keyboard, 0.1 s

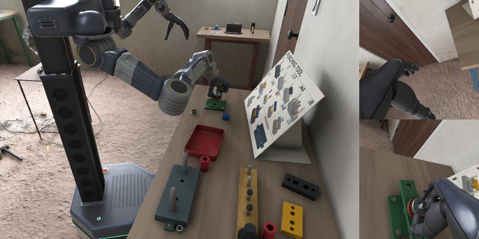R 180 551 1033, 0 100 0, 81 0 58, 20, tips 16 23 106, 17 71 108, 6 44 67, -10 42 59, -22 40 54. L -16 373 1382, 0 100 0, -99 0 -16, 96, tips 15 12 123, 21 -106 124, 4 -106 125, -13 -107 122, -28 -104 102. Base. Camera 1425, 0 55 83, 100 0 0

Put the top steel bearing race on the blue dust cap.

R> r6 x15 thumb 1 -1 0 middle 0 0 -2 ring -1 1 -1 little 0 1 -1
